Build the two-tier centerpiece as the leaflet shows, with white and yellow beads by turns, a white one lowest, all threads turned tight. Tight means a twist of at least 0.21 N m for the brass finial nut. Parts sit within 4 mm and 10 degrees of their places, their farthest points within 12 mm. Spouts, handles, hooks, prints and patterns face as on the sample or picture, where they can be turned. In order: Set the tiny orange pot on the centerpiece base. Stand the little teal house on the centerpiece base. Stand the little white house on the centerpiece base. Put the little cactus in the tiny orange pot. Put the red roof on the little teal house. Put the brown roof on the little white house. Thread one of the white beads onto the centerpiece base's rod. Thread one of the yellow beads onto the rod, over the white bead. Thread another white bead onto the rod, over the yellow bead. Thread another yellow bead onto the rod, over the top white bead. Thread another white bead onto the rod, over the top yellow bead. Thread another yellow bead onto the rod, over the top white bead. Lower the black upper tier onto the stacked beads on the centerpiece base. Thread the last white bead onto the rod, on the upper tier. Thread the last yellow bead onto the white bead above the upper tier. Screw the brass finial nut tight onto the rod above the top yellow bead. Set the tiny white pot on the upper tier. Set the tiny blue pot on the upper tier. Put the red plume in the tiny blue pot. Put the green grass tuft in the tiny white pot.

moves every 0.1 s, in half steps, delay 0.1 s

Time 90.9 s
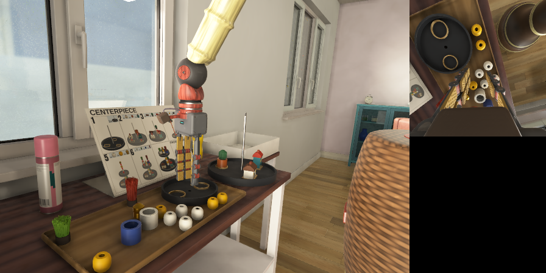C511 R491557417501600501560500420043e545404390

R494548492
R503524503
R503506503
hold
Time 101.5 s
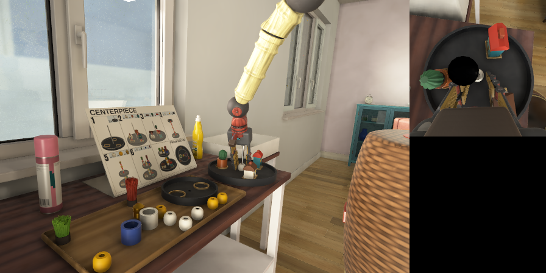C511 R543576511517592536591500457043e567429432

R494456482
R488428474
R488414468
R484410467
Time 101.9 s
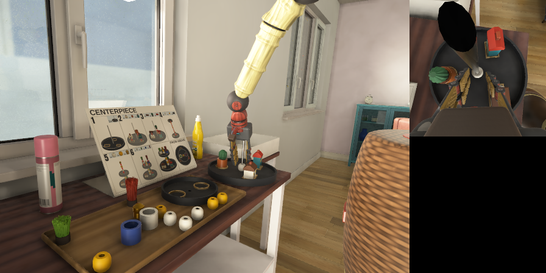C511 R542569508517591537591500458043e567422429

R479420463496498501500
R463440445493496502500
R447458426491496504500
R439474409489494503500
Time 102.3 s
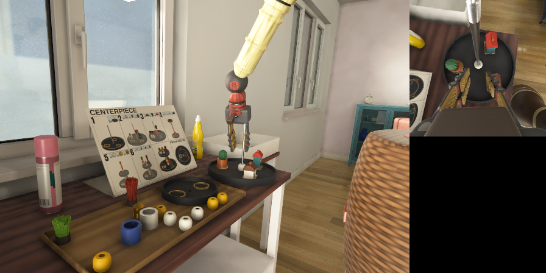C511 R537553500515592535591501459043e568409420

R436484406489494503500
R437492404489494503500
R434498406486492505500
R434500406486492505500
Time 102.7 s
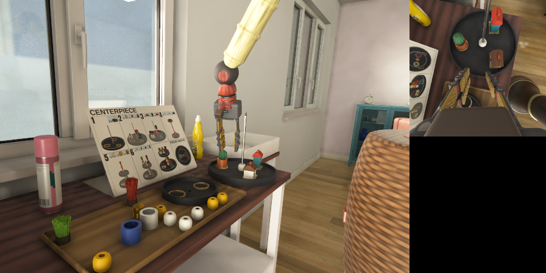C511 R523549481512595529593500463043e563404411

R436500406488492505500
R436500406488494505500
R436500406486494505500
R436500406486494505500
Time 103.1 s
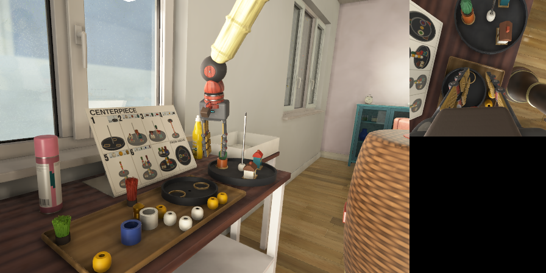C511 R509550461507597522595500469043e557402404

R436500406486492505500
R436500406486492505500
R436500406486492505500
R436502406486494505500
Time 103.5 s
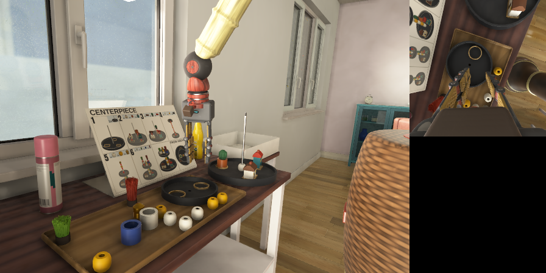C511 R495550442504599514596500474043e551402396

R436508406487494503500
R437516411489492503500
R440526416488492505500
R449546426489494503500
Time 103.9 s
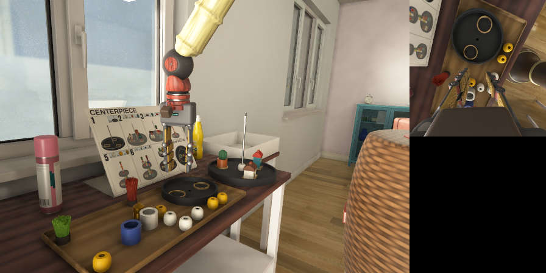C511 R483552424502600507598499478043e544405389

R462562442491496504500
R480564468
R495550488
R501526498498500501500
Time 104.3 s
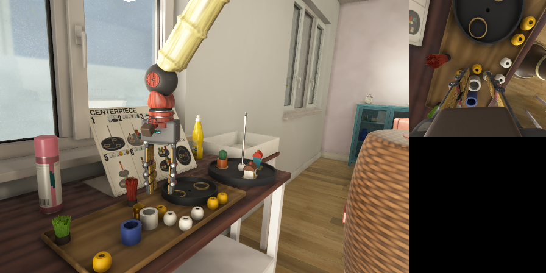C511 R472564410501600501598499482043e536414386

R504508501
hold
hold
hold
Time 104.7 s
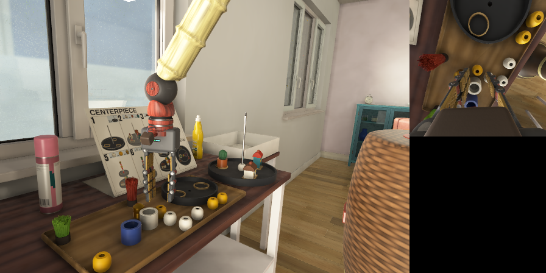C511 R472568410500600500598500482043e534416387

hold
hold
R503498503
hold
R503496503
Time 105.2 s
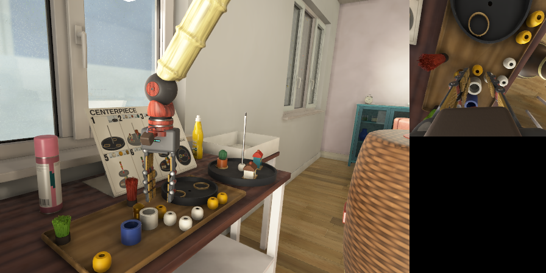C511 R472568410500600500598500482043e534417387

hold
hold
R502510501
R501524502
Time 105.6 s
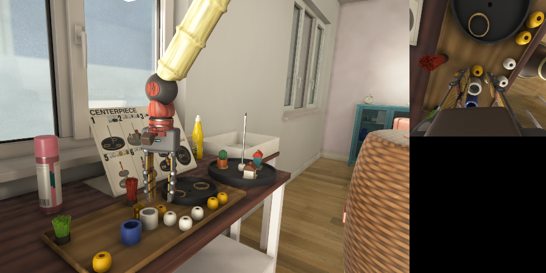C511 R472568410500600500598500482043e534417387

R501534502
R501534502
R504532499
R502524501
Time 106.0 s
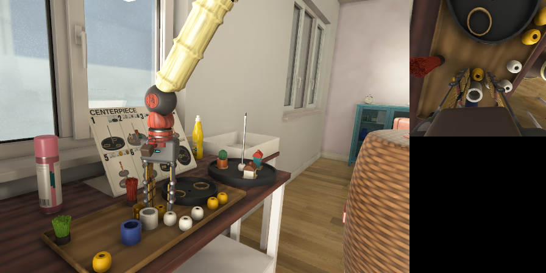C511 R472576410501600500598499482043e532422388

R502512501
hold
hold
R502496499500500500486
R502496501
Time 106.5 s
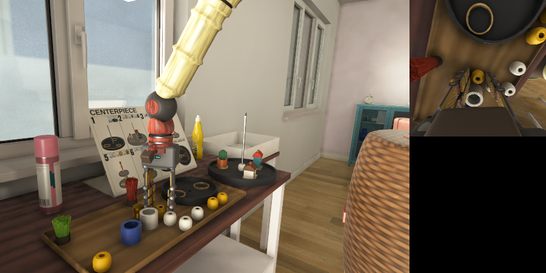C511 R472579410500600500598500482043e531425389

R502496501
hold
hold
hold
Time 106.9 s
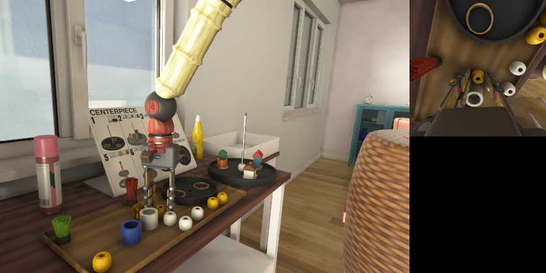C511 R472579410500600500598499482040e530425389

hold
hold
hold
hold
R502476501
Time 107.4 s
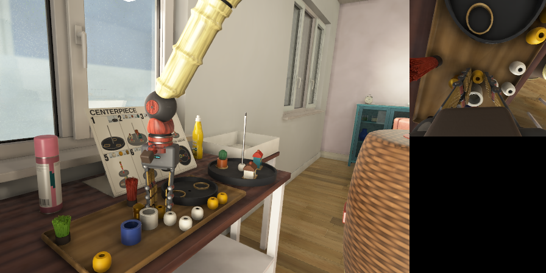C511 R472579410500600500598499482031e530425389

R504454501
R501430502
R507418504
R515408521
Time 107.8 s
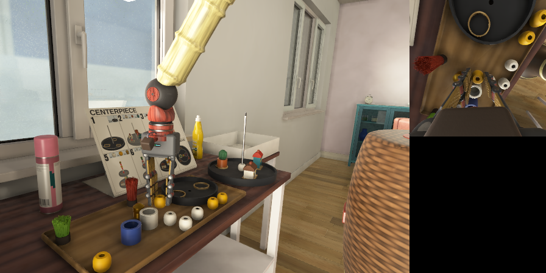C511 R472569411500600500598500482031e533419388

R529406539500502500500
R540412558
R548422569500502500500
R554434577500504500500
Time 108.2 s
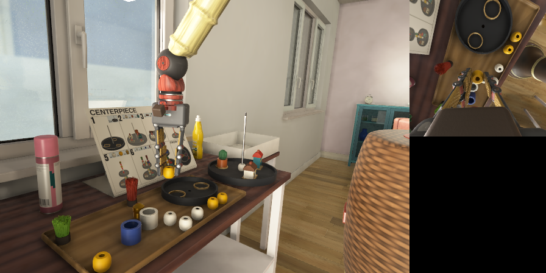C511 R478550419499600500598501481031e543405389

R555440579
R557444581501502498500
R558446584501502498500
R558448584501504498500
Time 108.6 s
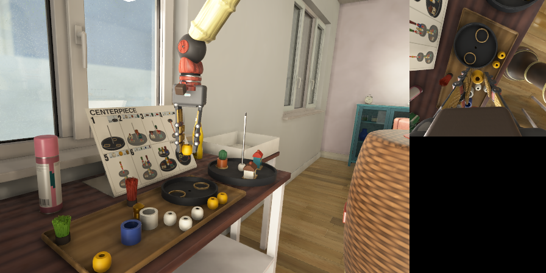C511 R490538436499600500598501479031e554397395

R559450582
R558448584501502498500
R558448584501504498500
R558448584
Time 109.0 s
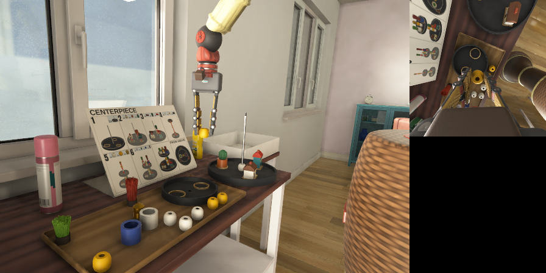C511 R502528454500600500597500477031e563391401

R559448582
R559448582500502500500
R557448581500504500500
R556450583502504499500
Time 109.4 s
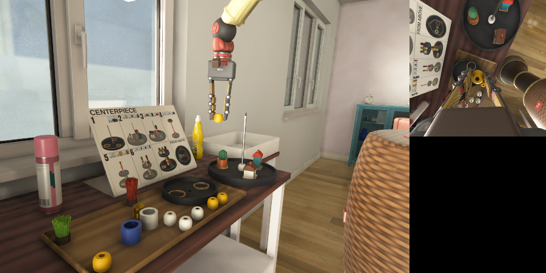C511 R513519469499600499597500476031e571388406

R556448583502504499500
R557450580
R557446581501502498500
R557450580501502498500
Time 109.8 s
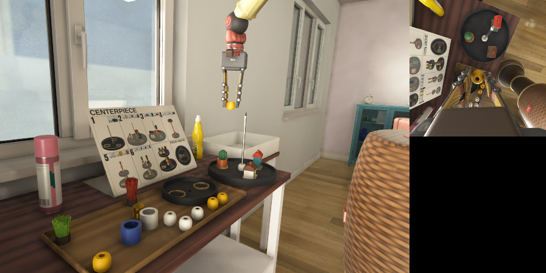C511 R526507489500600499596500473031e578387412

R557452581502504501500
R559462582
R559474582501504498500
R548502567
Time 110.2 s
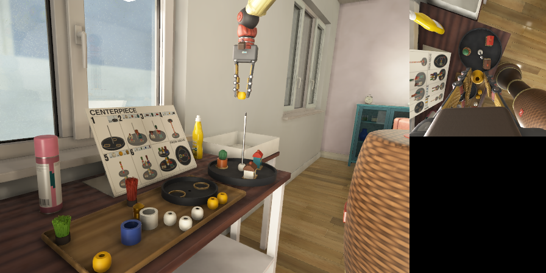C511 R537499505499600500596501471031e584388419

R535528549
R519544524
R507540506
R501524496
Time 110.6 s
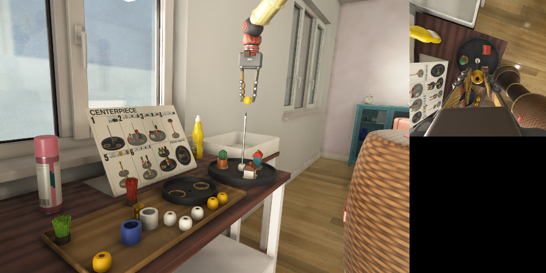C511 R545505517500600499595500470031e585394428

hold
hold
R501496496
hold
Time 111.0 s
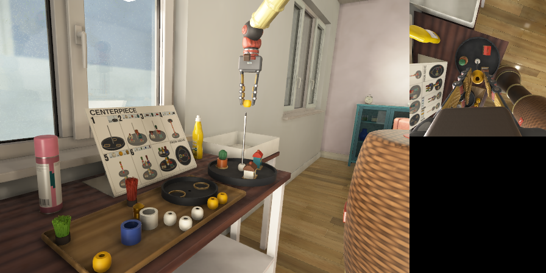C511 R546508516500600500595500470031e585395428

hold
R499496496
R498496493
hold
hold
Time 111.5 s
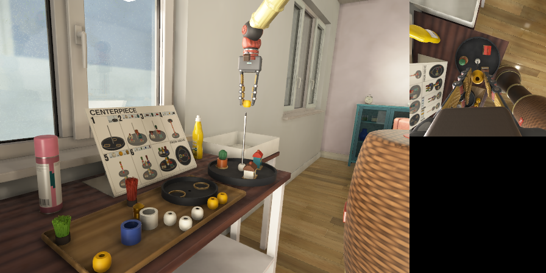C511 R545508516500600500595500470031e585395428

hold
R500506485
R496518476
R496522478
R497520487
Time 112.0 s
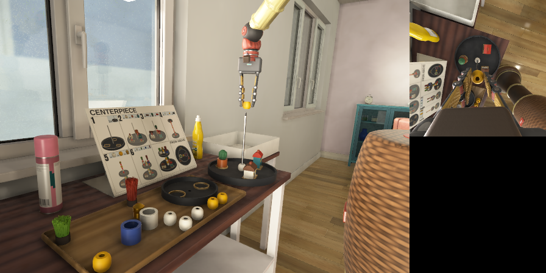C511 R545510514500600500595500470031e585395427

R500524494502500501500
R501534496504500501500
R501548496516502496500
R502560492527502491500
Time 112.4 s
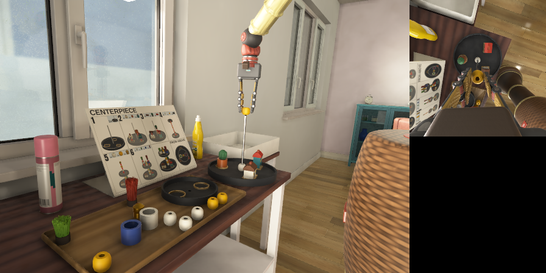C511 R544516513500600501595500470031e584396428

R501566490534500488500
R501568490536500489500
R501570490536500489500
R501572490534498490500
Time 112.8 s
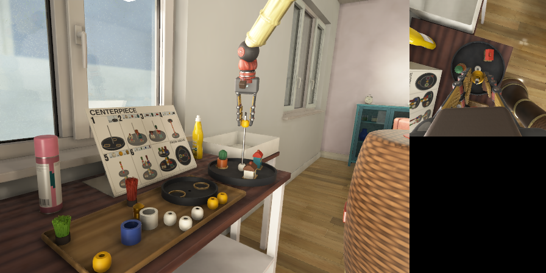C511 R544530512508597523595500469031e580398424

R500574492522498494500
R500578492509500496500
R502582494
R502582494
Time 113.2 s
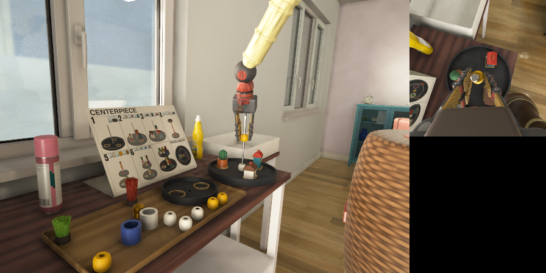C511 R544544511512592538595500470032e575407423

R501580496
R503574497
R503556497
R501536496
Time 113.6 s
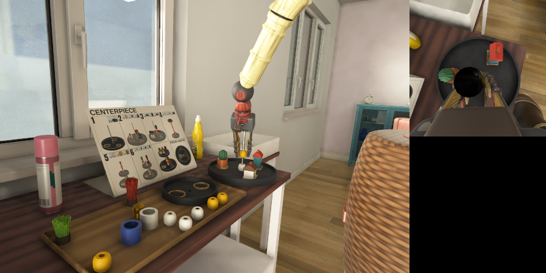C511 R543562511513592538595499469032e571419428

R501516496
hold
hold
hold
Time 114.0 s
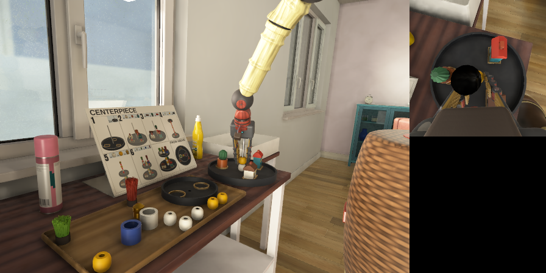C511 R543569511513591538595500469031e570423429

R501496496502500501511
hold
R501496496500500500500
hold
hold
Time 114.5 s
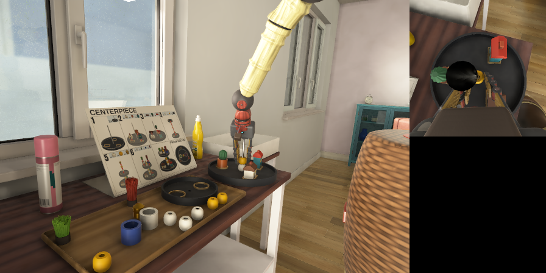C511 R544569511513591539595500469034e570423429

hold
hold
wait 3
R502494499
hold
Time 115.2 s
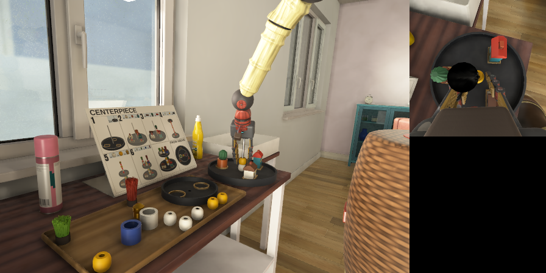C511 R544569511513591539595500469042e570423429

hold
hold
R499478489
R495456480
R491428471
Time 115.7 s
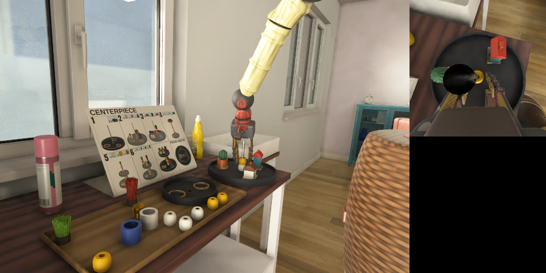C511 R544568511513591539595500469042e571422428

R491416464
R488412466498496499500
R486424461496490501500
R474446441491482502500
